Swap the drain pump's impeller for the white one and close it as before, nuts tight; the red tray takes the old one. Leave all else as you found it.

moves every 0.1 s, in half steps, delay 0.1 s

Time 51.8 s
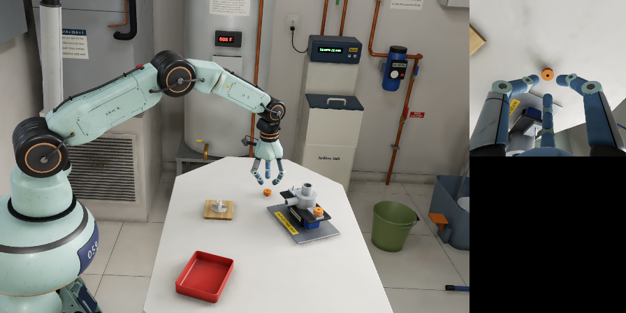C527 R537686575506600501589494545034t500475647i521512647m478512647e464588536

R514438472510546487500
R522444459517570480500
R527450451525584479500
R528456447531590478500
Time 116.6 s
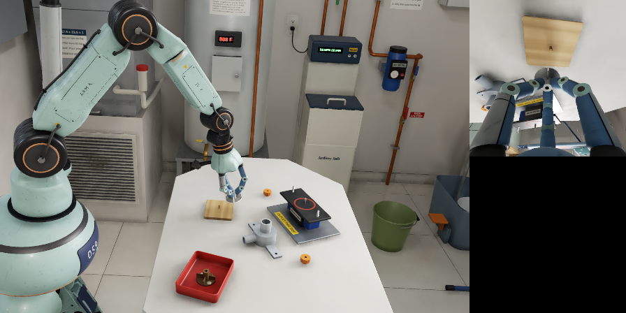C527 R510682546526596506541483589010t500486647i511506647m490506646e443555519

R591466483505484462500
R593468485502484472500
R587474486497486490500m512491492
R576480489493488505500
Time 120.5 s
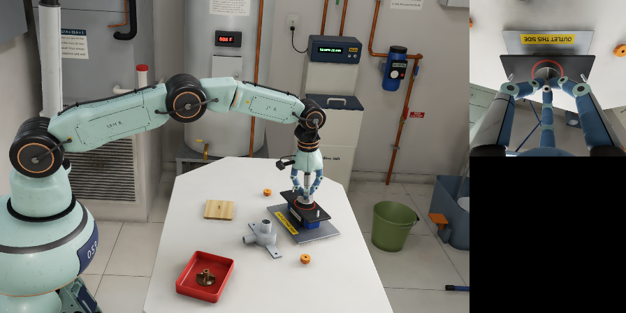C527 R563678539509600502512497599010t500485646i511505646m489506645e474598518

R500538500
R500538500
R500536500
R500530500
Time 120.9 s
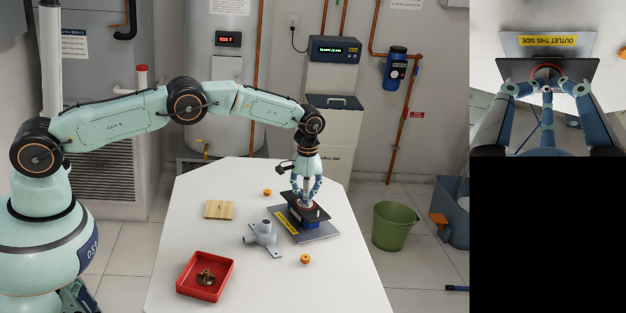C527 R563681539509600502512497599010t500486646i511505646m489506645e474600519

R500526500
R500516500
R500504500
R500498500
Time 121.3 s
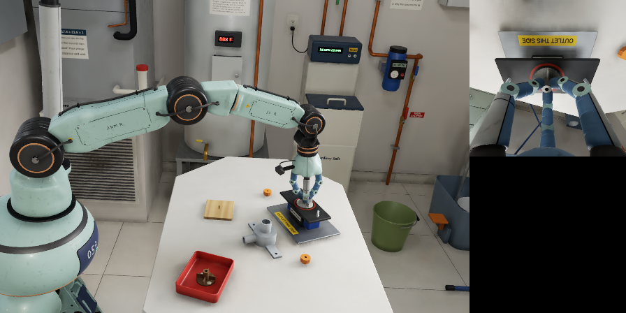C527 R563681539508600502512497599010t500486646i511505646m489506645e474599519

R500496500
R500496500
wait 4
Rt500506498i492495496m508495496
R500498500t500501500i499500500m501500500
R500498500t500498500i502501500m498501500
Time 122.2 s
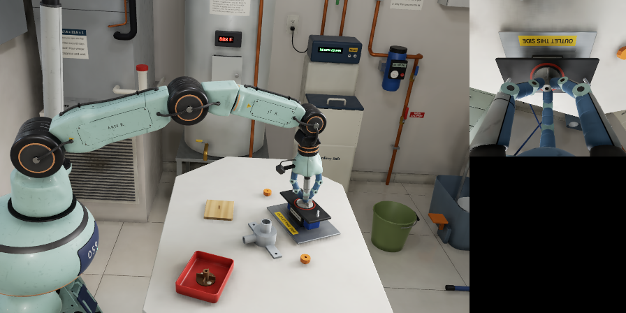C527 R563680539508600502512497599010t500486646i511506647m489506646e474600519

R500494500t500496499i503502499m496502499
R498478500t500490499i511506499m490505499
R496462497500500498500t500485500i515509499m486508500
R486466488502500488500t500490500i512507500m489506501
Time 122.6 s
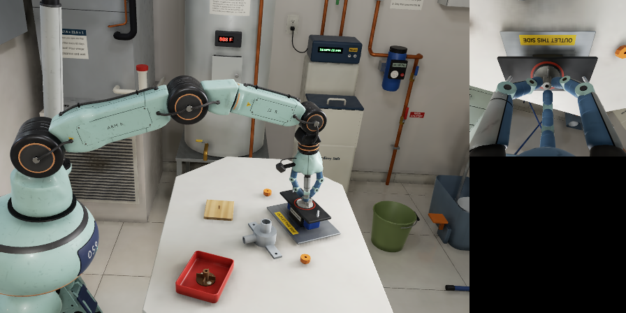C527 R563676539508600502512497599025t500478646i517510646m483510646e473596518

R471478476503500478500i506504501
R456488465505500468500t500499500
R447498458507500463500
R436506450507500467500
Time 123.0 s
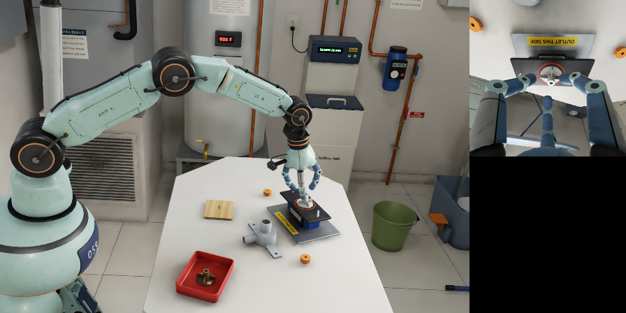C527 R558672534524597504511493599044t500470646i526515647m474514646e465577514

R429512443504500474500i500500499
R434518442498500498500
R441522447494500525500
R452524455494500540500
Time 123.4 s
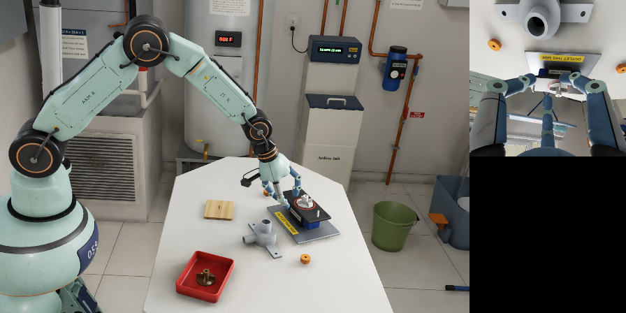C527 R544673523540592507509489599044t500470646i526515646m474515647e452560508

R461522462494500540500
R468518469495498532500
R477512478495498523500
R486508488496500514500
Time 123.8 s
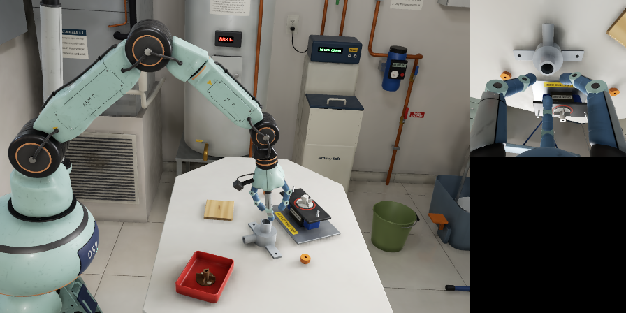C527 R533678513513599503510495599044t500470646i526515646m474515647e456564505

hold
R500500500
hold
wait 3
R500514502
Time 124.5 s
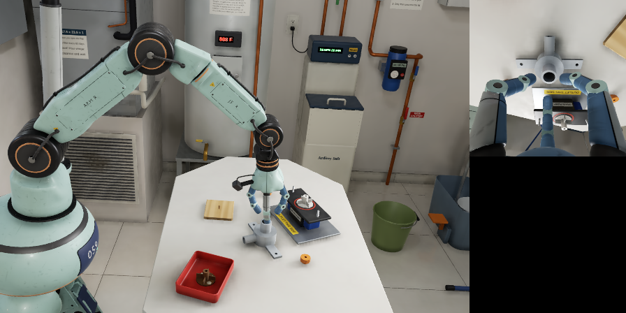C527 R532679512509600502511497599044t500470646i526515646m474515647e456564505

R500530502
R500536502
R500532502
R500528502
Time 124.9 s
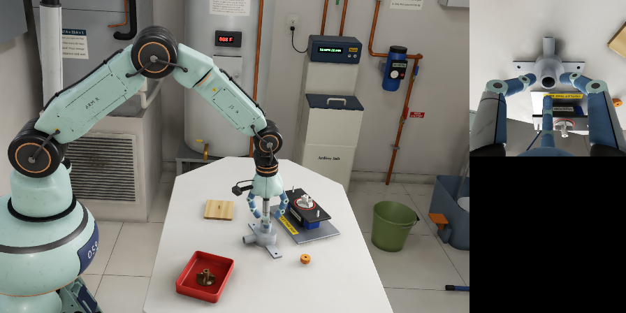C527 R532684513509600502511497599044t500470646i526515646m474515647e458567505

R500524500
R500514500
hold
hold
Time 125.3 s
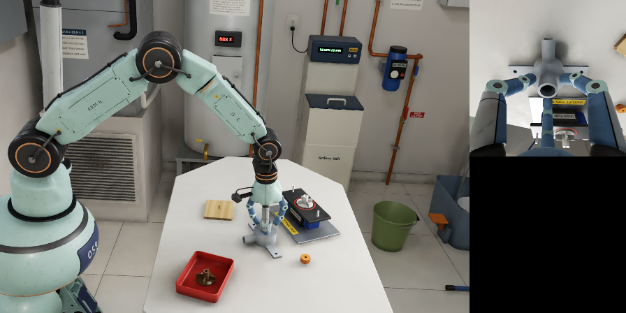C527 R532689513509600502511497599044t500470646i526515646m474515647e460569505

hold
Rt500504500i497498500m504498500
hold
Rt500504500i497498500m504498500
Rt500504500i497498500m504498500
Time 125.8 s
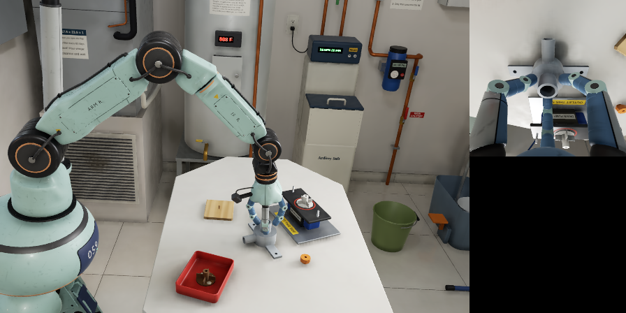C527 R532689513509600502511497599039t500473646i524514646m477513647e460569505

R500500500502498500500t500504500i497498500m504498500
Rt500504500i497498500m504498500
R500500500500500500500t500504500i496498500m504498500
Rt500499500i501500500m504497500
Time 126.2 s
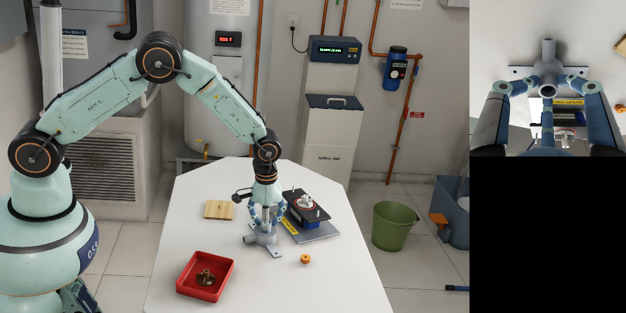C527 R532689513509600503510496599031t500477646i521512646m481511647e460569505

Rt500502499i496498499m504498498
Rt500508496i490494495m510494494
Rt500511496i487493494m512494494
hold
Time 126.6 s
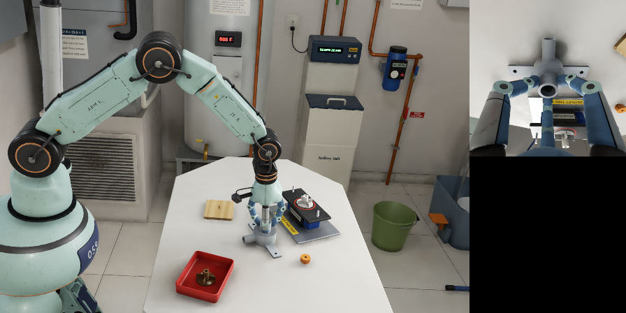C527 R532689513509600503510497599028t500478646i521512646m483510646e460569505

Rm510494495
Ri488493495
hold
hold
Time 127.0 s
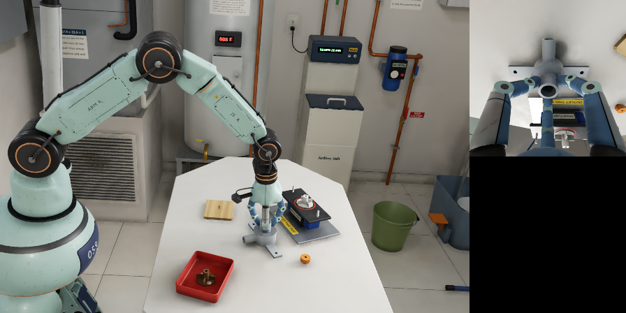C527 R532689513509600503510497599027t500479646i520512646m483509646e460569505

R500480500
R500458500
R504442503i489492494
R509438507i488491494m511494494
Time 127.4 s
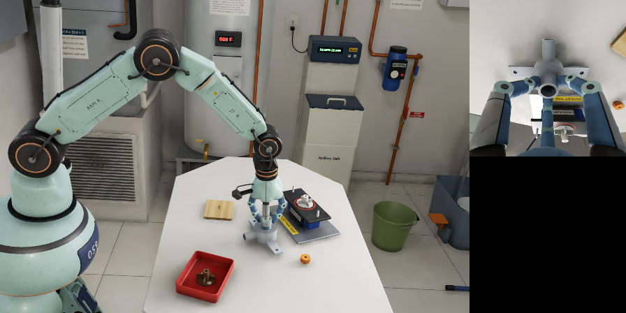C527 R532685513509600503510497599027t500479646i520512646m483509646e459567505

R525436522t500511495i486490493m513493493
R542436534t500513495i484490492m514492493
R554436546t500513494i483490491m515492492
R561438553m514492493
